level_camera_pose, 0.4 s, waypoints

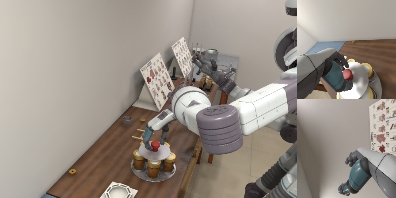R 354 473 1559, -45 -71 -54, -76 -1 64, 80, tips 21 7 153, 33 108 155, 9 108 155. L 84 728 1056, 0 100 0, 84 0 54, 50, tips 21 -23 154, 34 -93 154, 9 -93 155. Base. Camera 862, 3 43 90, 100 -7 0
R588618640455429446424499564080t500500500i500500500m500500500 L521682514500600500584500554050t500500500i500500500m500500500 B500500500

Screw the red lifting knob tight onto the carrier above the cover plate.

Rt499500500i500499500m500501500 L521683514500600499584500554019t500493499i500515500m500511500
